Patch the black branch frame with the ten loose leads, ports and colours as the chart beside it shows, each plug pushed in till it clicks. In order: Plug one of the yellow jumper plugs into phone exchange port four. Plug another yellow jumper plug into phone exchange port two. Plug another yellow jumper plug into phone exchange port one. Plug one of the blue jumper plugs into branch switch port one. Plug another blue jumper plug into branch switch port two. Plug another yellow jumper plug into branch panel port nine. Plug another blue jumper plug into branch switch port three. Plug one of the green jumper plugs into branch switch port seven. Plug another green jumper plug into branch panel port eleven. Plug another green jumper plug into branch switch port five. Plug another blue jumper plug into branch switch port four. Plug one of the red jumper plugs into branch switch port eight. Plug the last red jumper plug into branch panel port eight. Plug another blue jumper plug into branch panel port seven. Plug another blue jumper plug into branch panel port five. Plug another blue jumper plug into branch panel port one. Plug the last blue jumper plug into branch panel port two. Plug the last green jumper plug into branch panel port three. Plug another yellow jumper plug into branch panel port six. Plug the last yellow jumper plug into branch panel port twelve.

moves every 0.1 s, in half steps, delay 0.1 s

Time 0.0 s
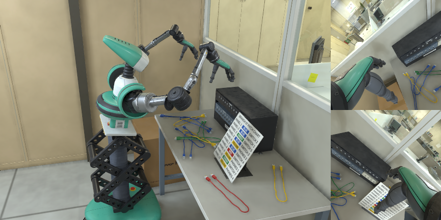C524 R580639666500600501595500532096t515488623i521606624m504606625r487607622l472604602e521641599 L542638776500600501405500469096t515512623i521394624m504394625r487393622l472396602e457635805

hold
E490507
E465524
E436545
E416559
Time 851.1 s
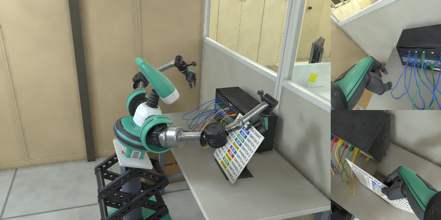C524 R615693622431571517571562534000t515540624i520553625m504551625r488549621l472549608e562673565 L549682758518598489446500416014t515474624i515433625m507457574r490460566l479461559e458677771

Rt500499500i500502500m500502500r500503500l500503500
Rt500498500i500502500m500502500r500503500l500503500
Rt500494500i500507500m500509500r500508500l499508500
Rt500488500i500514500m500513500r500513500l499516501
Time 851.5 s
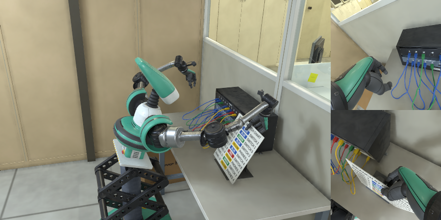C524 R615693622431570517571562534003t515537624i521556625m503554625r488552621l472552608e562673565 L549682758518598489446500416014t515474624i515433625m507457574r490460566l479461559e458677771

Rt500489500m500514500
R500498500t500492500r500510500l501511501
Rr500507501l501507500
hold
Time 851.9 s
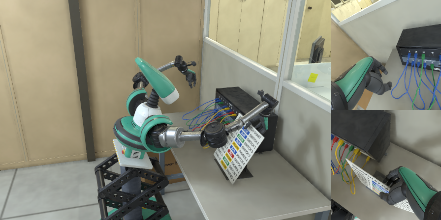C524 R615693622431570517571562533029t515525624i521569625m503569625r488566621l472568609e562673565 L549682758518598489446500416014t515474624i515433625m507457574r490460566l479461559e458677771

R500498500t500497500i500502500m501502500r500504500l500505500
R505492497t500495500i500505500m501505500r500506500l500506500
R514484496t500495500
R525474493
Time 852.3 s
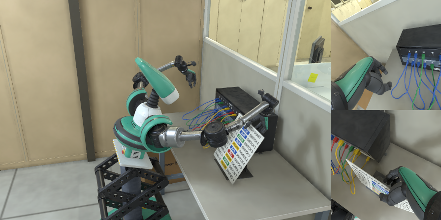C524 R616692621431570517571562534036t515522624i521572625m504573625r488573622l472575609e562673566 L549682758518598489446500416014t515474624i515433625m507457574r490460566l479461559e458677771

R531466493
R533464494498500499500
R533466494
R530468492
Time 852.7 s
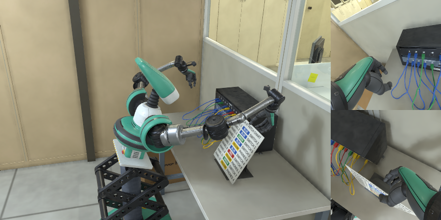C524 R623686620431570517571562533040t515519624i521574625m504575625r488575622l472577609e565668576 L549682758518598489446500416014t515474624i515433625m507457574r490460566l479461559e458677771

R519476493
Re498484575
R501496498
hold
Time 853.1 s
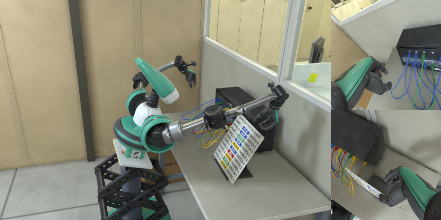C524 R626682619431570517571562533040t515519624i521574625m504575625r488575622l472577609e565664595 L549682758518598489446500416014t515474624i515433625m507457574r490460566l479461559e458677771

hold
R500500500
hold
hold
R501492496501504498500e499502462
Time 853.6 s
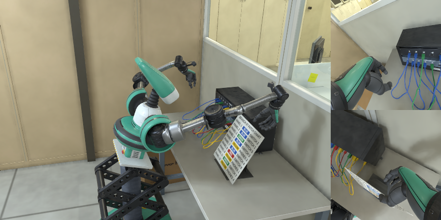C524 R626682619431570516571562533040t515519624i521574625m504575625r488575622l472577609e565663596 L549682758518598489446500416014t515474624i515433625m507457574r490460566l479461559e458677771

R496482492500508494500e494500419
R486468485502514488500
R474462482501520484500
R459448477502526480500
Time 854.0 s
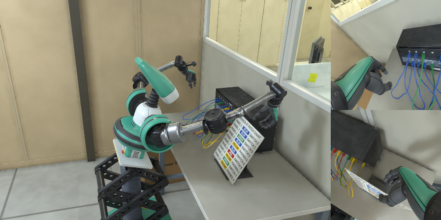C524 R625678617436574521577558528040t515519624i521574625m504575625r488575622l472577609e564663582 L549682758518598489446500416014t515474624i515433625m507457574r490460566l479461559e458677771

R439442473503528476500t500497500i500503500m500503500r500503500l500503500
R419444471503528476500t500491500i500508500m500508500r500508500l500508500
R404450472501528477500t500486500i500513500m500513500r500513500l501511500
R397454474500528479500t500483500i500516500m500516500r500516500l500515497e433510412
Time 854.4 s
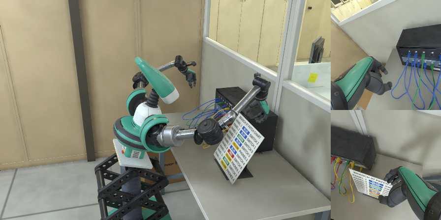C524 R612667612455583533589543512051t515514624i521580625m504580625r488580622l472582609e554664557 L549682758518598489446500416014t515474624i515433625m507457574r490460566l479461559e458677771

R396458476502526480500i500512500r500512500l500511497e438510428
R410466478501520484500e450512447
R426472481500516487500
R449480488500510492500
